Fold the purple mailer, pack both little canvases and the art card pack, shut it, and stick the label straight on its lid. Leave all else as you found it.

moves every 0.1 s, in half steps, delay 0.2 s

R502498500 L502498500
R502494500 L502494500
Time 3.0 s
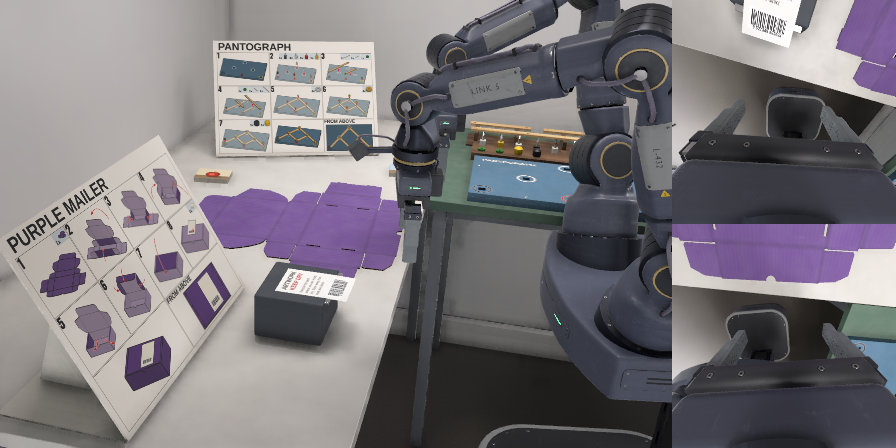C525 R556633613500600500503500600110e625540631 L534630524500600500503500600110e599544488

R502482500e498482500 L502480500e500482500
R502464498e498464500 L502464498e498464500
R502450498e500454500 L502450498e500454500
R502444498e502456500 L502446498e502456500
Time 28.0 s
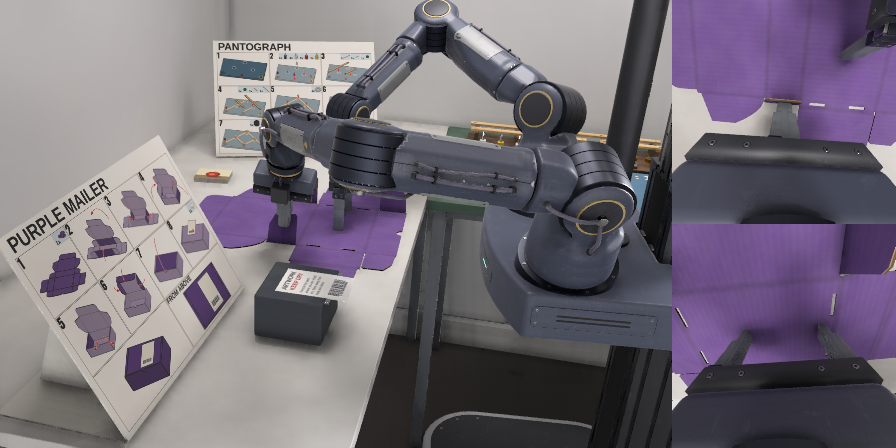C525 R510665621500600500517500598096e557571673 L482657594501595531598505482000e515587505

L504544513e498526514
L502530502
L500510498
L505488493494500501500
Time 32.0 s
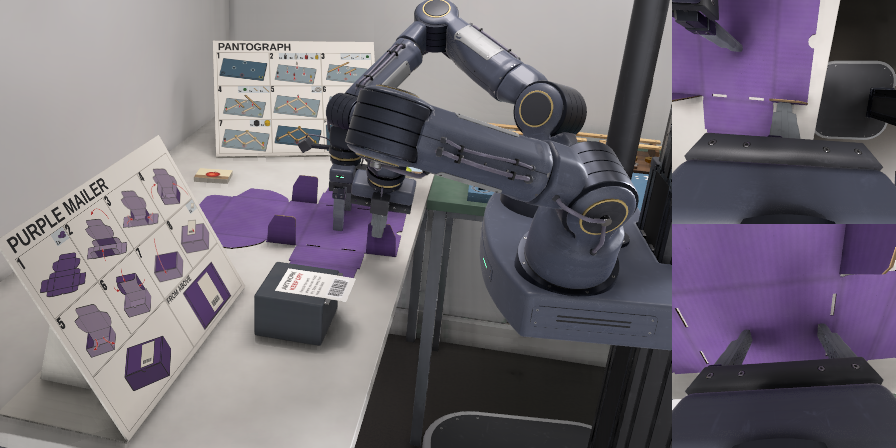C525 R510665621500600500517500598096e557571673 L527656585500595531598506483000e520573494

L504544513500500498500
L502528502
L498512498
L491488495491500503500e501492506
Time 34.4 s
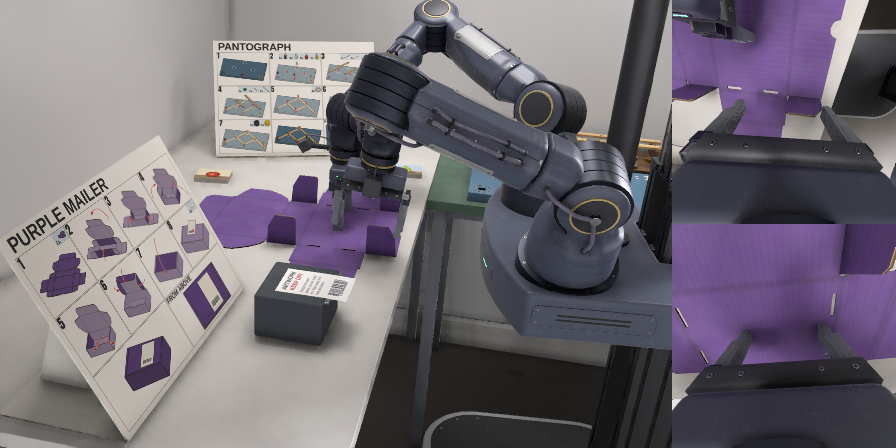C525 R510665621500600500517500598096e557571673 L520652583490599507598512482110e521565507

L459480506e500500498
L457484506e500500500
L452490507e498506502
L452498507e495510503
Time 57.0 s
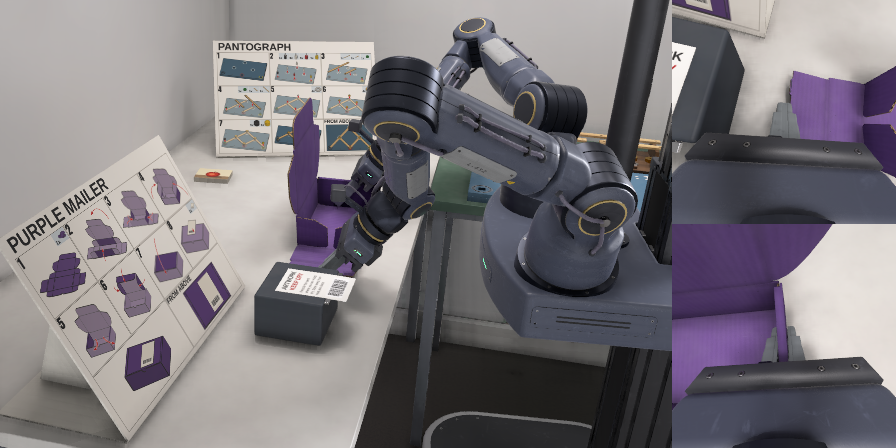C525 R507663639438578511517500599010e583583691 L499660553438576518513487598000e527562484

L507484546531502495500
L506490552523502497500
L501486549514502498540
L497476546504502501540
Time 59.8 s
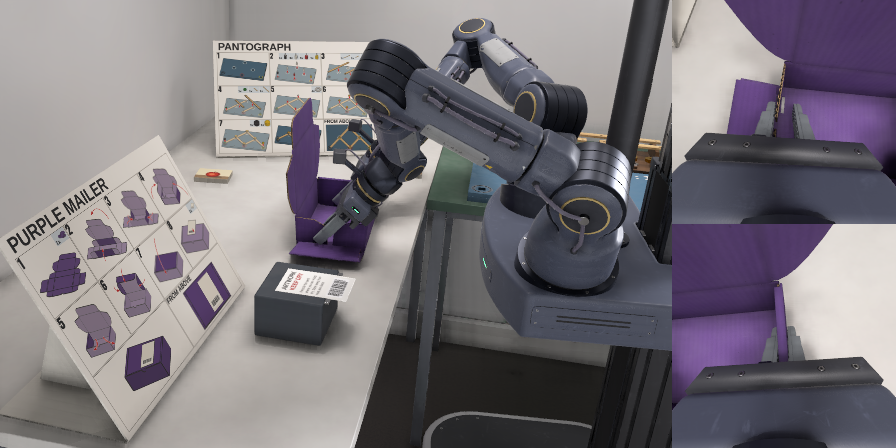C525 R507663639438578511518500598010e583583691 L498661589436576510515500599024e522565525

L499500496500500502500
hold
L500500498500500500485
hold
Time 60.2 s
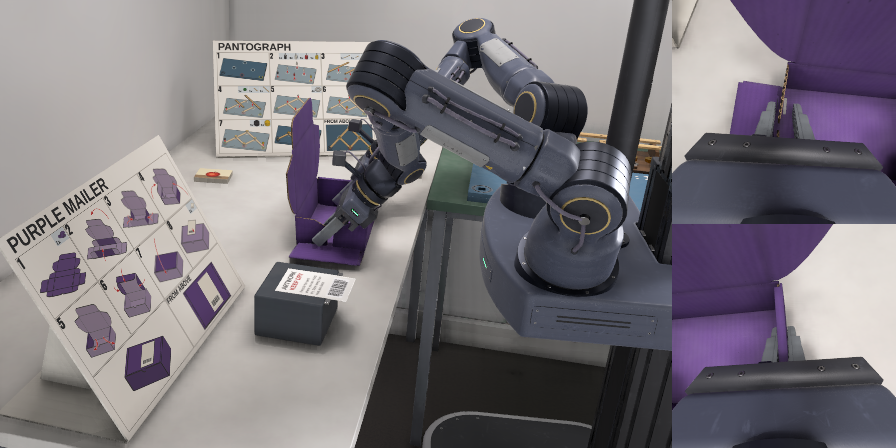C525 R507663639438578511518500598010e583583691 L498661588435576510515500599024e522565525

hold
hold
hold
hold
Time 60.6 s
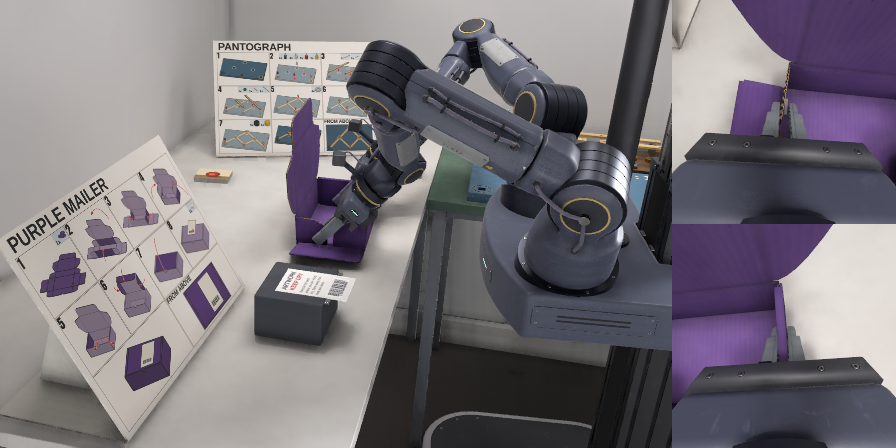C525 R507663639438578511518500598010e583583691 L498661587435576509515500599008e522565524

L502498500
L502496500
L502500500
L500510500
L500518500
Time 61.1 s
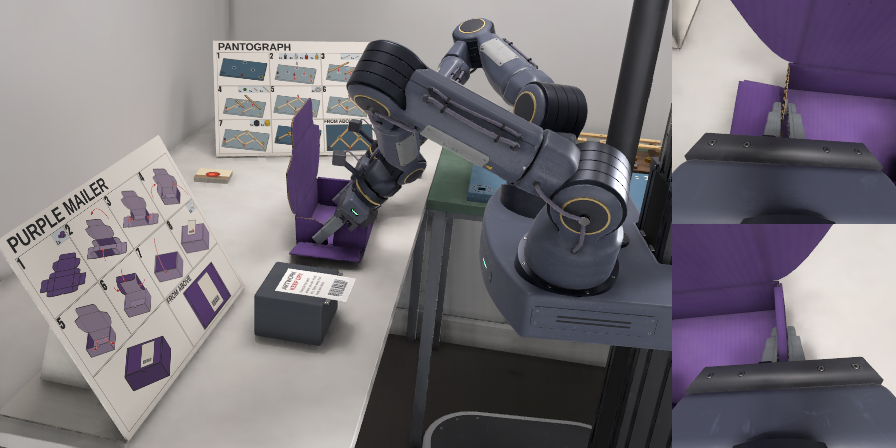C525 R507663639438578511518500598010e583583691 L498660588435576510515500599008e522565524

L500522498
L502522498
L502524498
L502526498
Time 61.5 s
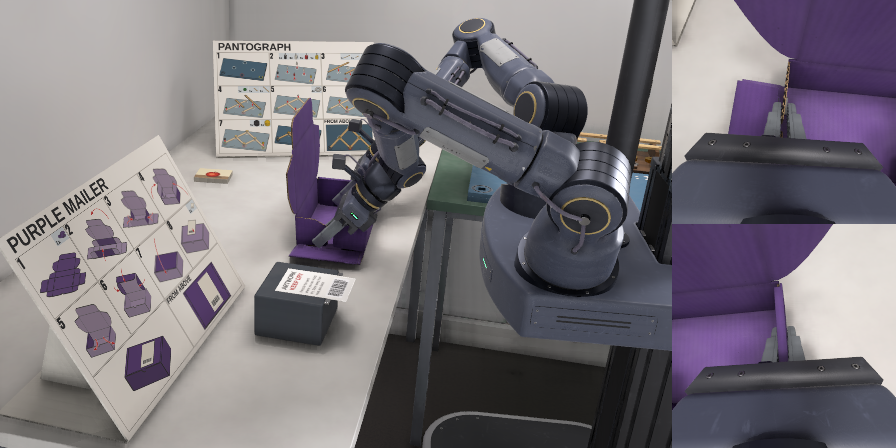C525 R507663639438578511518500598010e583583691 L498663588435576510515500599009e521567525

L502526500
L502520500
L502508500
L502502498
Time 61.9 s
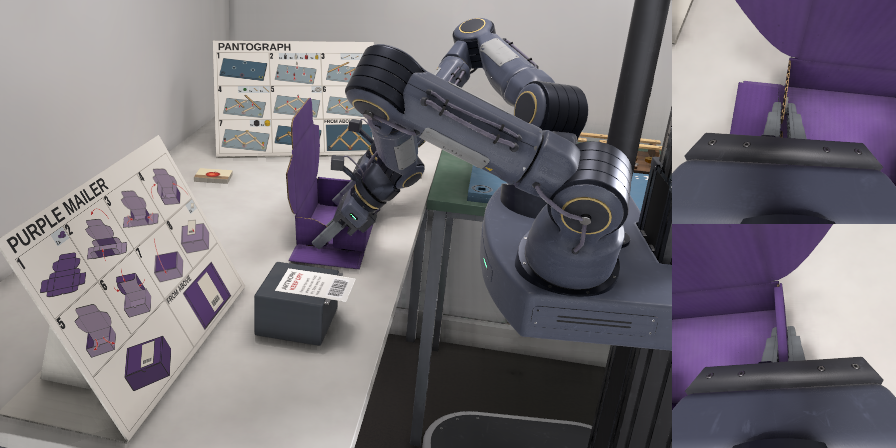C525 R507663639438578511518500598010e583583691 L497663588436576509515501599009e521567525

hold
hold
L502504500
hold
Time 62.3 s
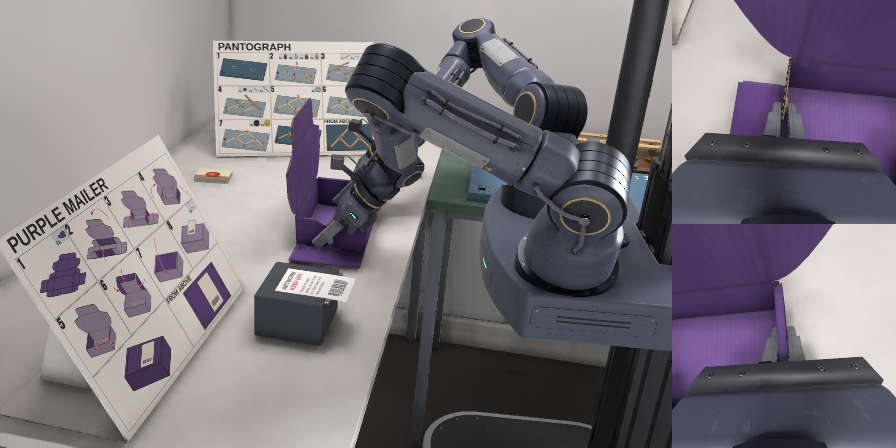C525 R507663639438578511518500598010e583583691 L497663588436576509515500599008e521566525

L502494500502502502504
L500476500
L500448500
L500424498
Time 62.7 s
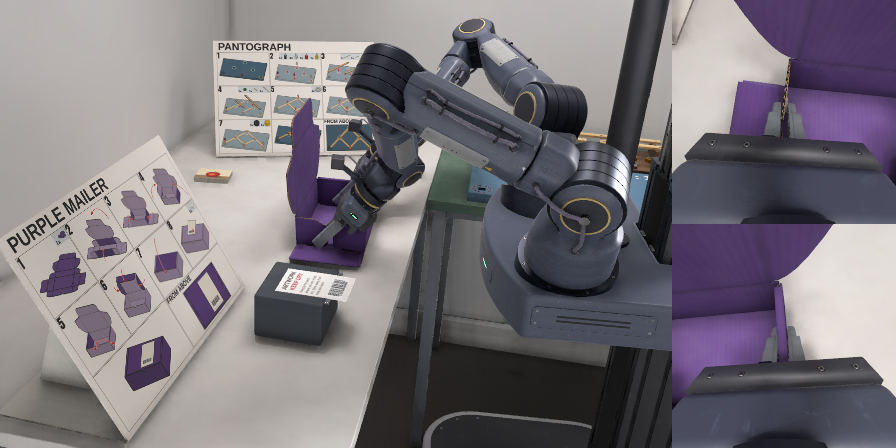C525 R507663639438578511518500598010e583583691 L498661588436576510516500599008e522565524

L507412493499500496492
L519412481496500483500e530438446
L524432459496500473500
L518460434496500471500
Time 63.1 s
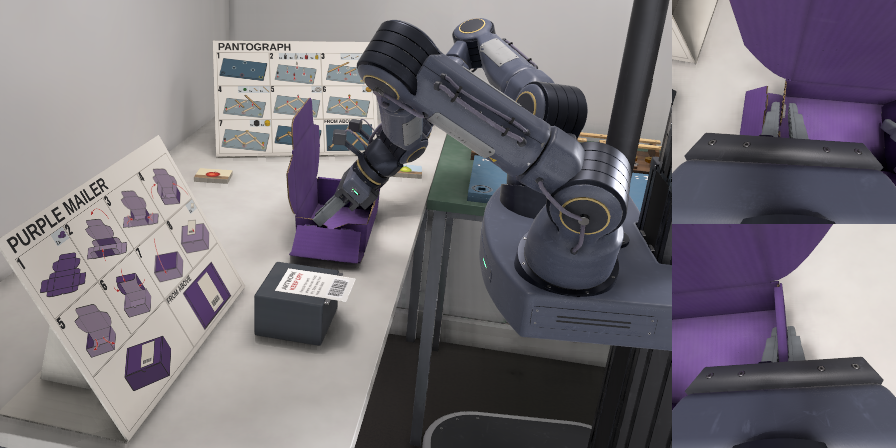C525 R507663639438577511518500598010e583583691 L499646587438578510516500599012e528552517

L511478415496500471500
L510486408496498471500
L509492429495498477500e518494432
L504496460498500488500e508502463
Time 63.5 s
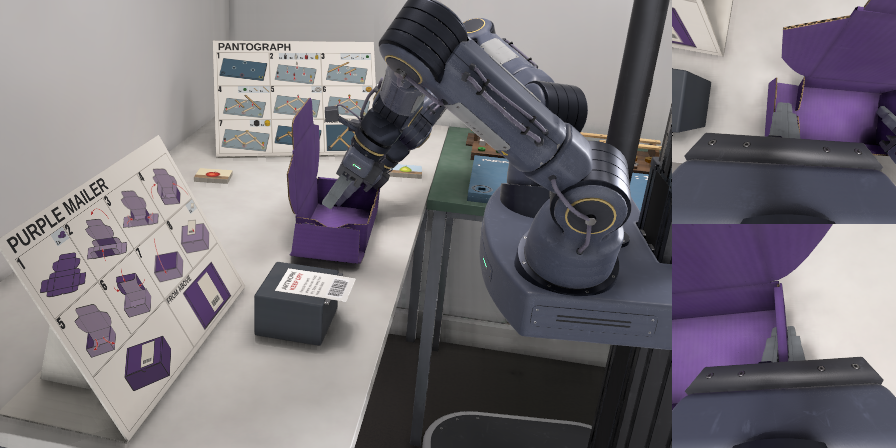C525 R507663639438578511517500598010e583583691 L502637573455589508516500599000e534545498

L500500486499500496500
hold
hold
hold
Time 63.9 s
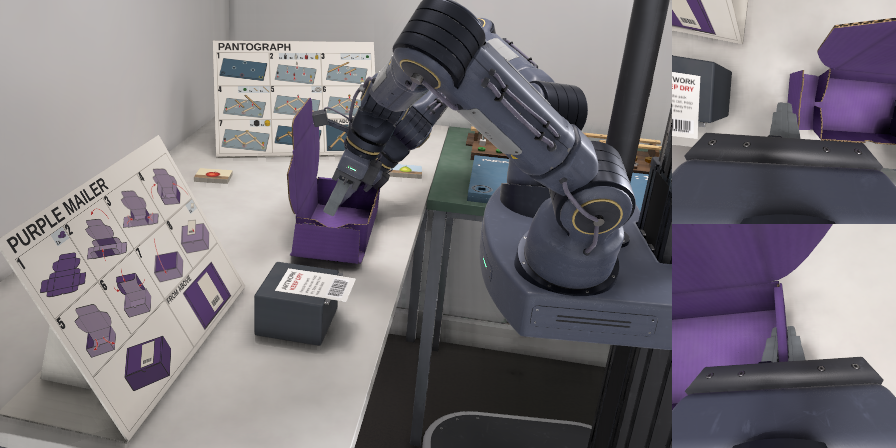C525 R507663639438577511517500598010e583583691 L503636565463593506516500599000e535545493

R498506500501500506495 L499504504514500498540
R498506500501500506495 L495508509527500496540
R498506500501502508495 L493508509531500495540
L494508511533500495540
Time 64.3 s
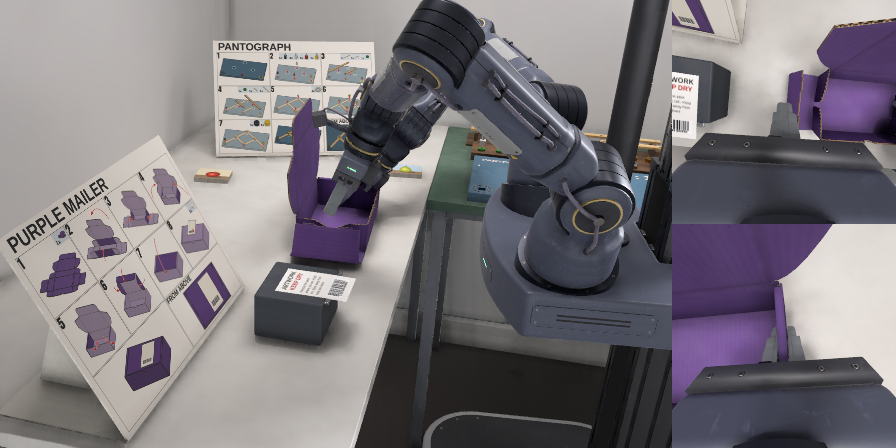C525 R507663639438578511517500599010e583583691 L503637566464592512515493599000e536546490

L494510511533500495540
L494510511533500495540
L494510511533500495540e497536453
L496512514533500495540e492540458
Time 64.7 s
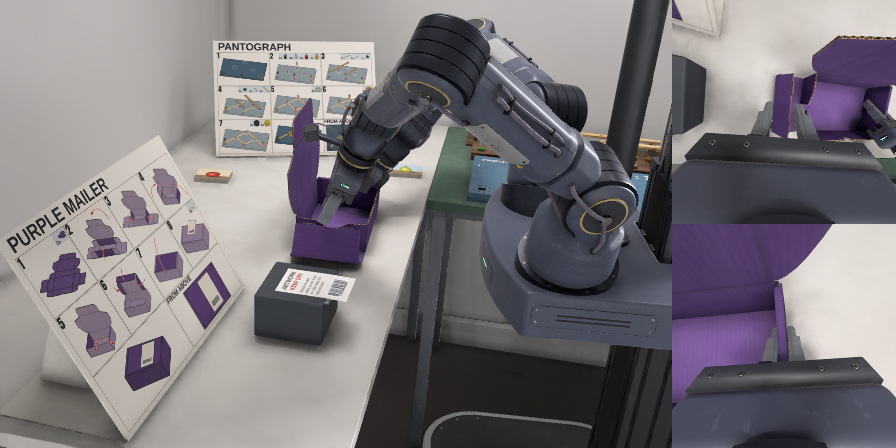C525 R507663639438577511517500599009e583583691 L501639568467588534515470594045e536550481

L497528520525500496540e481542481
L501546531516500498527
L504562539508500499500
L508568542
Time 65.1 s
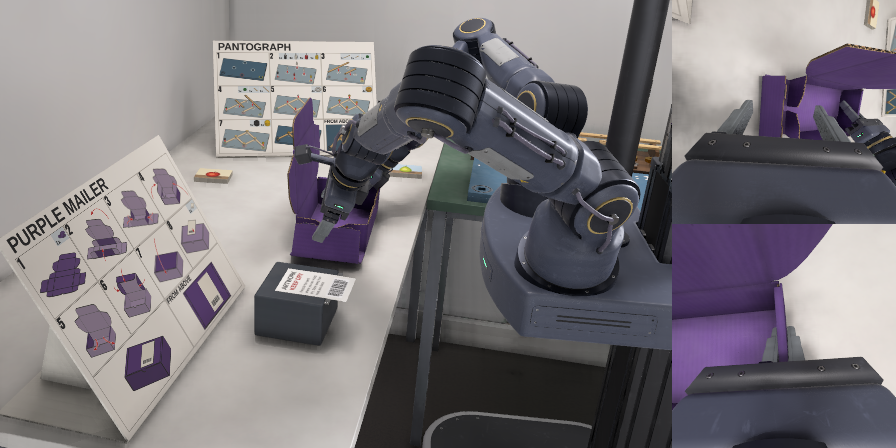C525 R507663639438578511517500598009e583583691 L500646573470580552513450585108e532559477

L508550529
L506526515
L502506510
L502498510
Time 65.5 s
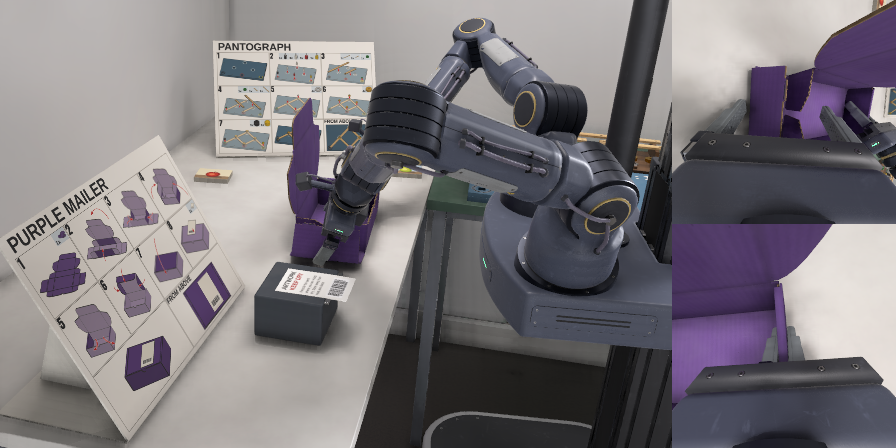C525 R507663639438578511517500598009e583583691 L501656580470579553513448585108e525570482

L502492510500500502500
L501486508501498504500
L500478510505496509500
L500474512506492513500
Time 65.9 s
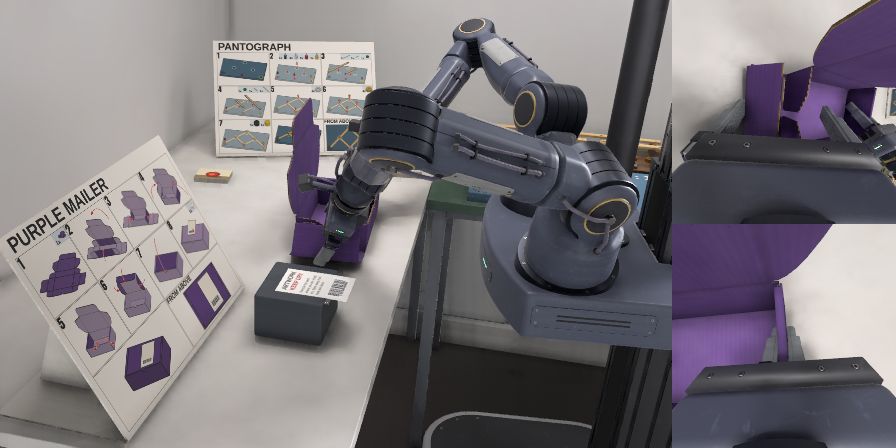C525 R507663639438578511518500598009e583583691 L501656582469579552513449585108e524570483

L501472518509488518500
L501474522511486520500
L498478528513484522500
L498482530511486522500
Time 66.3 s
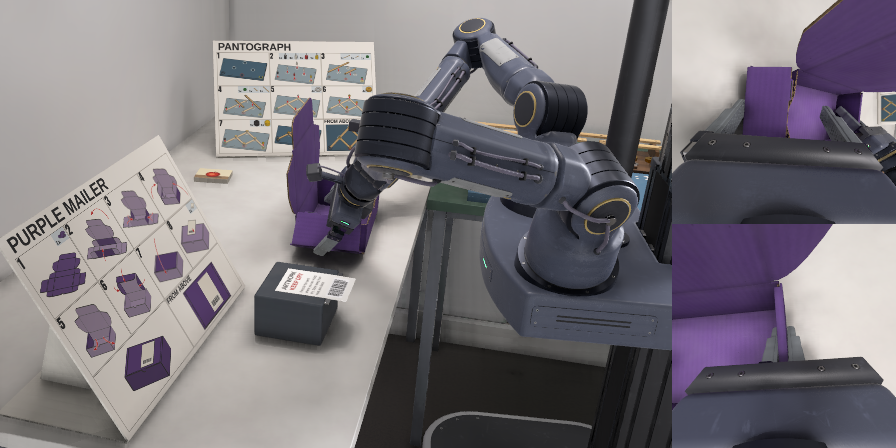C525 R507663639438578511518500598009e583583691 L501651585457573554513446583108e522575483

L501488522508490513500
hold
hold
L502498500502500500460
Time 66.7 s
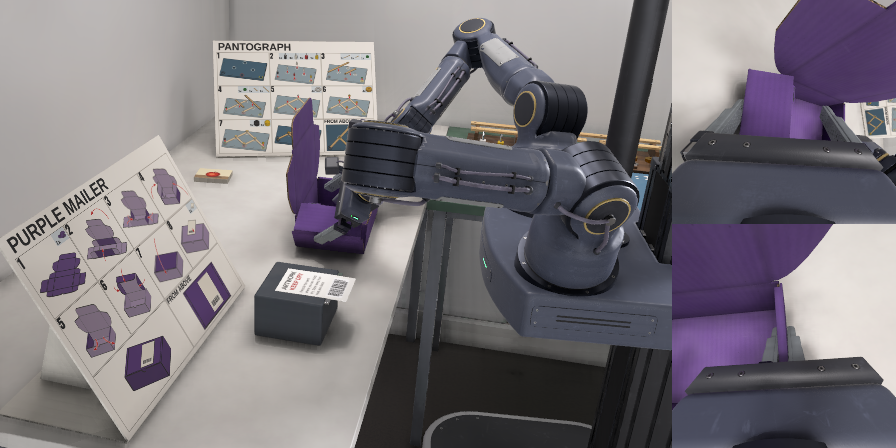C525 R507663639438578511518500598009e583583691 L500647589445564553512443581108e519582486

L502498500502500500460
L502500500500500500460
hold
L500498500500500500460
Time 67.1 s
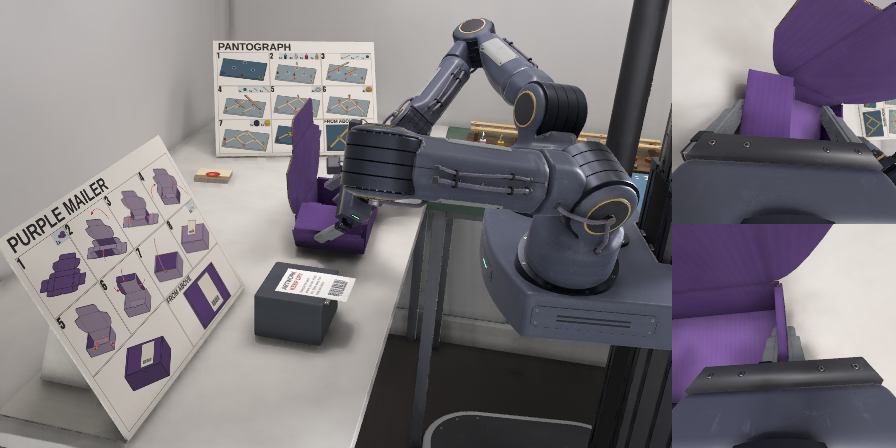C525 R507663639438578511518500598009e583583691 L500647589444564554512443581108e519582486

L502498500502502500460
R498508500503500507500 L502498500502502500473
L500498500500500500500
L500498500
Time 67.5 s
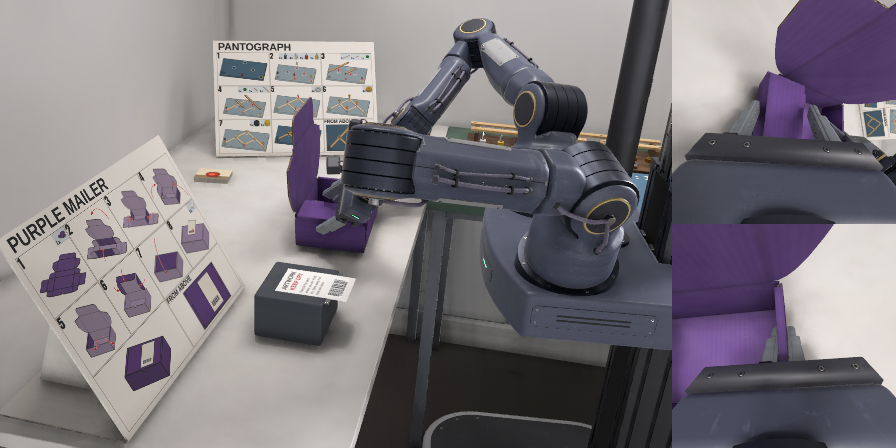C525 R507663639438577511518501598009e584583691 L500648590445564554513442581050e519583486

hold
hold
L500504502485500504500
L499508506471500508500
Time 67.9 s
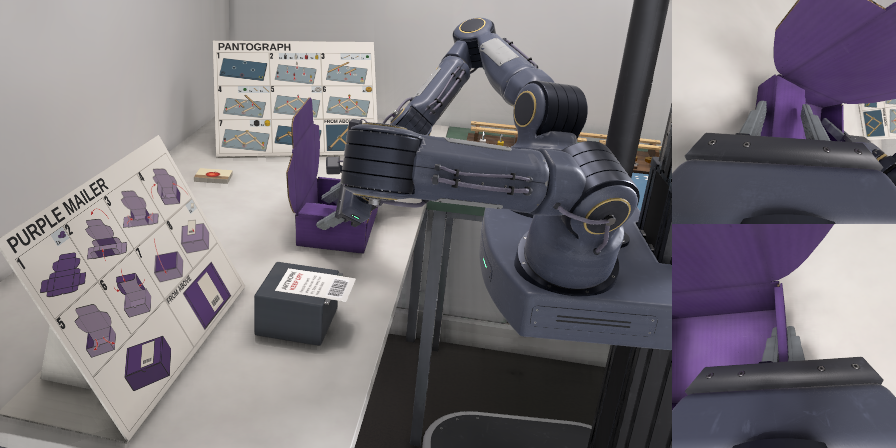C525 R507663639438578511518500598009e583583691 L500647590445564554513443581050e519582486

L497510508464498509500
L497514506462498508500
L495516503462500508500
L496518501463500507500
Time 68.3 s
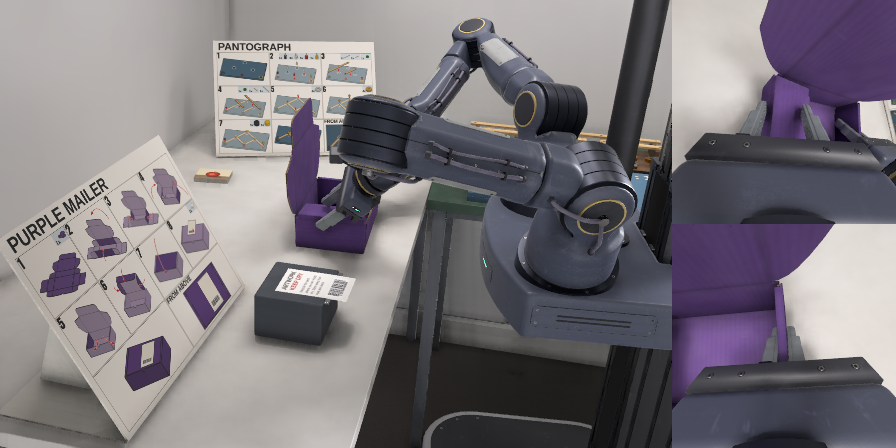C525 R507663639438578512518499598009e583583691 L500650591441572537515465592050e518574501

L496520501463500505500
L498520500465500505497
L498520498473500504500
L499520496483498504494
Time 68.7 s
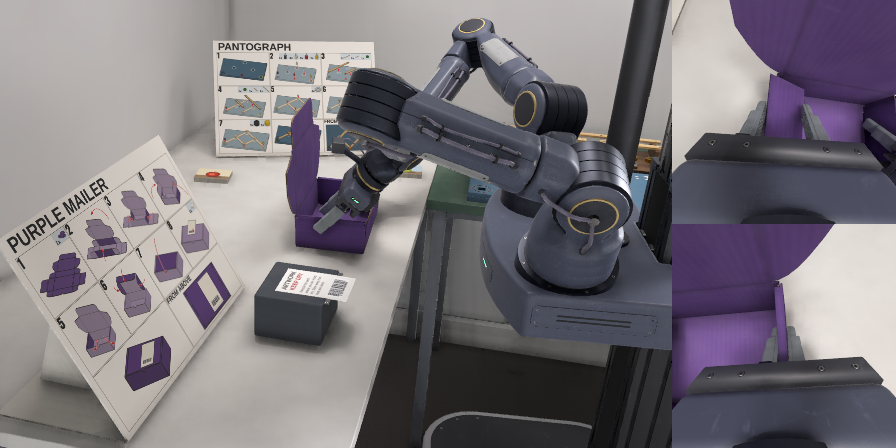C525 R507663639438578512518500598009e583583691 L499654591437577515516494599050e518571515

L499520492491498503500
L501518492496500501491
L500516490
R498506500501500508500 L500518490500500498493
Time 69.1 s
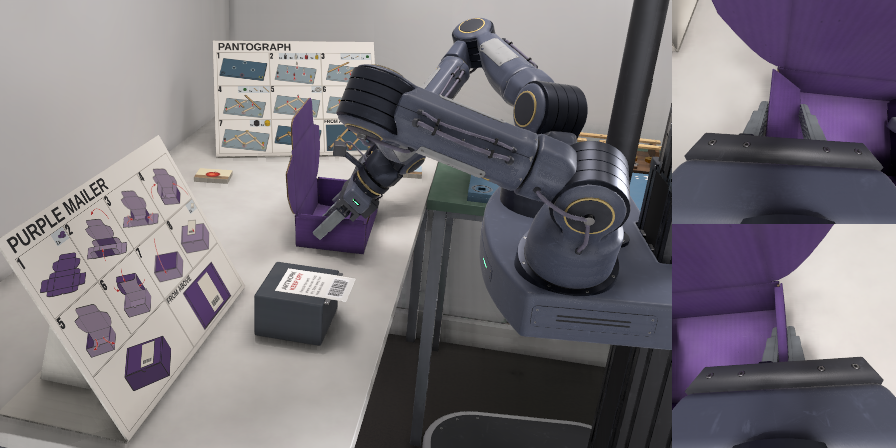C525 R507663639438578511518500598009e583583691 L498658590436576510515500599036e518572520

L500514490
L500510490500500500495
L498506490500500502500
L494504487499500504500
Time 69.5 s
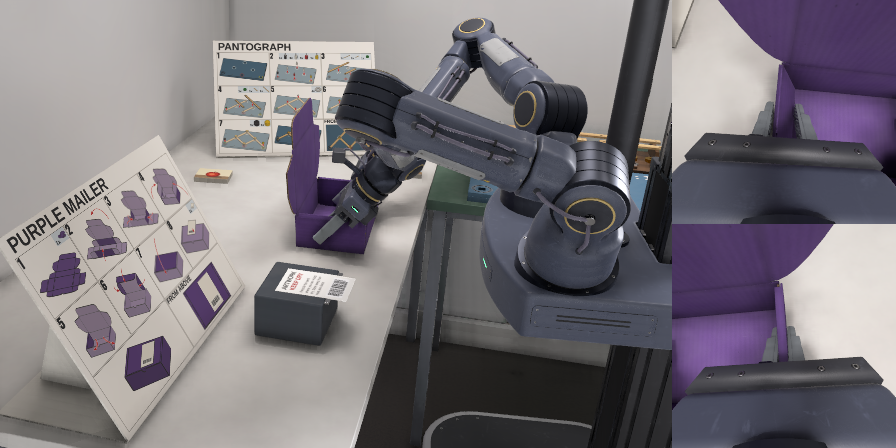C525 R507663639438578511517500598009e583583691 L498660589436576510516500599025e518574519

L494504487499498504490
L494504487500498502484
hold
L496502497
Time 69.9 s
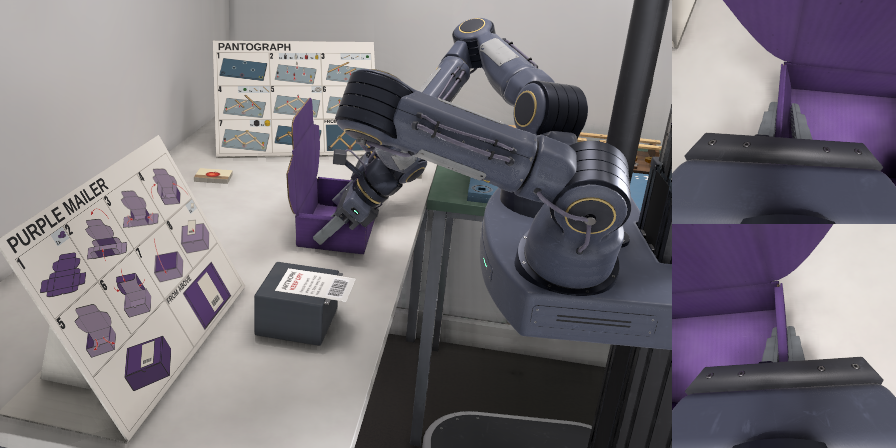C525 R507663639438578511517500598009e583583691 L498661588436576511516500599013e518574518

hold
L496498497
L496502497
L498510498
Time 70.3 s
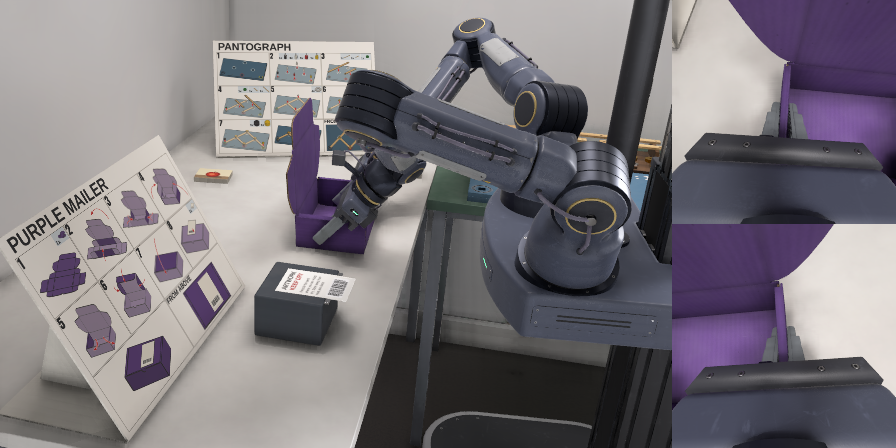C525 R507663639438578511518500598009e583583691 L498661588436576511516499599011e518574518

L498518498
L498528498
L498534498
L498538498
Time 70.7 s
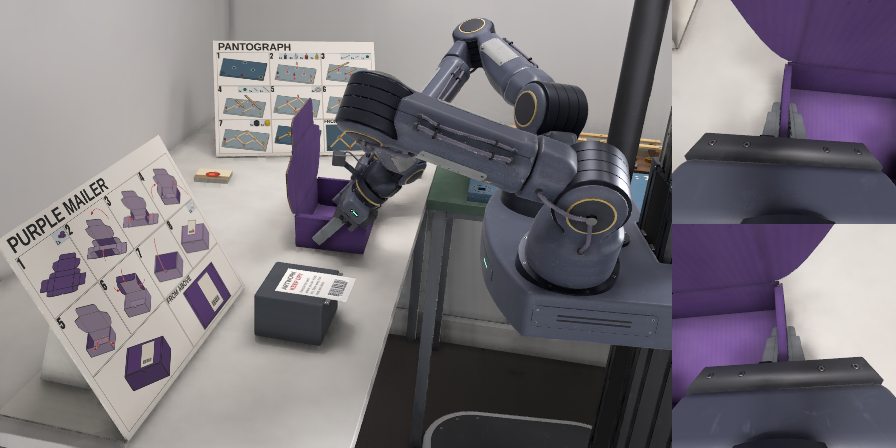C525 R507663639438578511518500598009e583583691 L498661588435575510516500599010e517574518

L498538500
L498536500
L496526499
L496514499
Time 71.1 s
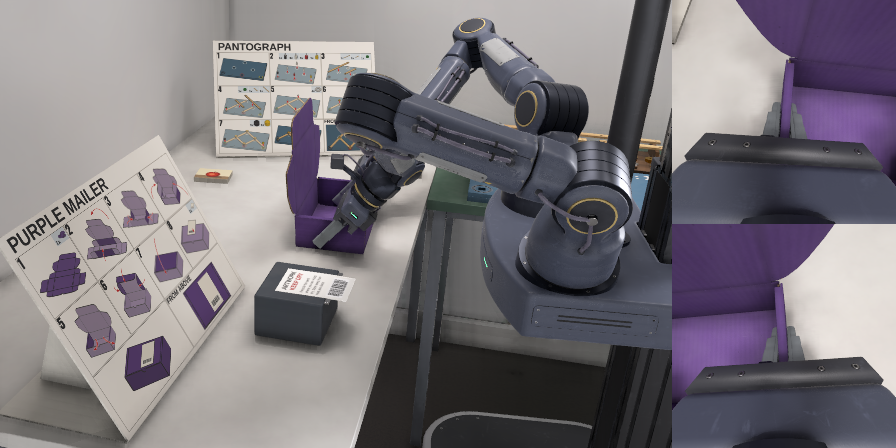C525 R507663639438578512518500598009e583583691 L498663587437577510516500599010e517575518

L496508499
hold
hold
R494510499501498508525 L496510501501500508525
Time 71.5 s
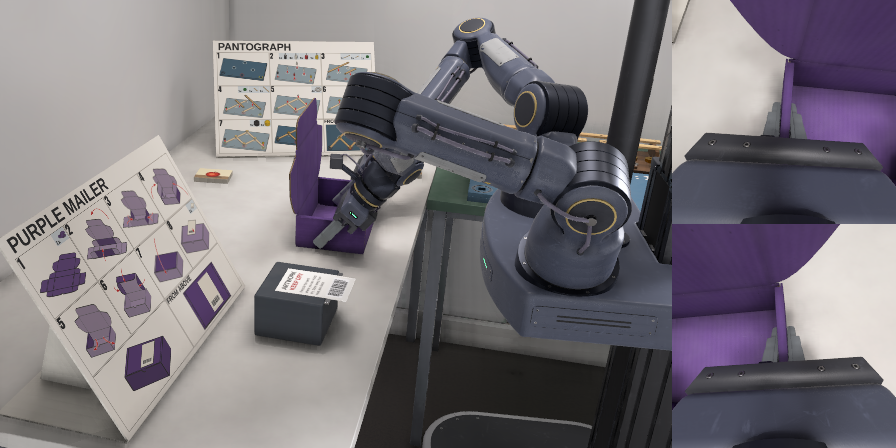C525 R507663639438578511518500598009e583583691 L498663587438578510516500599010e517575518

R490514499501496508500 L496514501
R490518499 L496518501
R490520499501496508500 L496520501
R490514500 L496512501
